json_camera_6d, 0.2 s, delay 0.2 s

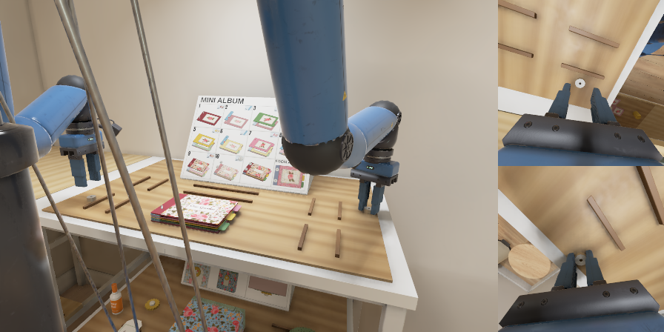R 301 102 708, -1 96 28, -69 -21 69, 21. L -423 34 743, -1 96 28, -20 27 -94, 40. Base. Camera 316, 1 -96 -28
{"right": {"position": [0.301, 0.102, 0.708], "rotation": [-0.727, 0.187, -0.661, -0.687, -0.214, 0.695], "gripper": 0.021}, "left": {"position": [-0.423, 0.034, 0.743], "rotation": [0.980, 0.067, -0.188, -0.199, 0.272, -0.942], "gripper": 0.040}, "base": [0.000, 0.000, 0.000]}

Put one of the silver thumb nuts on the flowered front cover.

{"right": {"position": [0.300, 0.086, 0.704], "rotation": [-0.724, 0.187, -0.664, -0.690, -0.213, 0.692], "gripper": 0.017}, "left": {"position": [-0.423, 0.034, 0.743], "rotation": [0.980, 0.067, -0.188, -0.199, 0.272, -0.942], "gripper": 0.040}, "base": [0.000, 0.000, 0.000]}
